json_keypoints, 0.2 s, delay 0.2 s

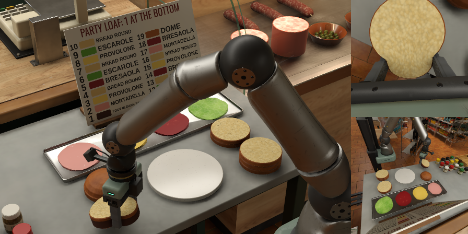R 383 -329 68, 0 0 -100, -83 -56 0, 71. Camera 820 605 1070, -43 -69 -58, -84 53 -1
{"arm": {"points": [382.9, -328.8, 188.0, 421.2, -303.9, 68.0, 345.7, -354.8, 68.0]}}

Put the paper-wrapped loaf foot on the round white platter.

{"arm": {"points": [307.8, -349.1, 211.9, 349.9, -332.4, 92.0, 266.2, -365.8, 91.8]}}
